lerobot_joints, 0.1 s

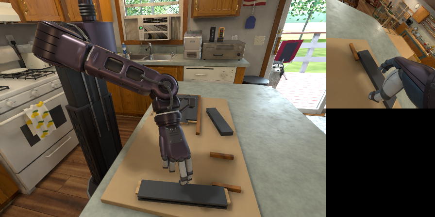R joints 97 37 -124 69 69 -60 91, 627 -305 79, -4 4 -100, 69 -72 -6, 59, tips 12 4 104, 20 75 105, 5 76 105, -8 34 55, -18 33 50. Torso joints 767. Base. Camera 730 -560 400, -43 77 -48, 88 47 -3
{"j1.pos": 97.3, "j2.pos": 37.4, "j3.pos": -123.7, "j4.pos": 69.3, "j5.pos": 69.1, "j6.pos": -60.4, "j7.pos": 90.7, "grip.pos": 73, "thumb_x.pos": 12.1, "thumb_y.pos": 3.7, "thumb_z.pos": 104.1, "index_x.pos": 20.1, "index_y.pos": 75.3, "index_z.pos": 105.0, "middle_x.pos": 5.3, "middle_y.pos": 75.6, "middle_z.pos": 105.2, "ring_x.pos": -8.3, "ring_y.pos": 33.6, "ring_z.pos": 55.2, "little_x.pos": -17.9, "little_y.pos": 32.9, "little_z.pos": 49.8, "t1.pos": 767.0, "forward.pos": 0.0, "left.pos": 0.0, "turn_left.pos": 0.0}

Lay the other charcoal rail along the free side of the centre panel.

{"j1.pos": 94.9, "j2.pos": 33.1, "j3.pos": -123.4, "j4.pos": 59.9, "j5.pos": 70.7, "j6.pos": -65.3, "j7.pos": 97.1, "grip.pos": 74, "thumb_x.pos": 12.1, "thumb_y.pos": 3.5, "thumb_z.pos": 104.1, "index_x.pos": 20.1, "index_y.pos": 75.5, "index_z.pos": 105.0, "middle_x.pos": 5.2, "middle_y.pos": 75.8, "middle_z.pos": 105.2, "ring_x.pos": -8.4, "ring_y.pos": 33.5, "ring_z.pos": 54.6, "little_x.pos": -17.4, "little_y.pos": 32.9, "little_z.pos": 49.1, "t1.pos": 767.6, "forward.pos": 0.0, "left.pos": 0.0, "turn_left.pos": 0.0}
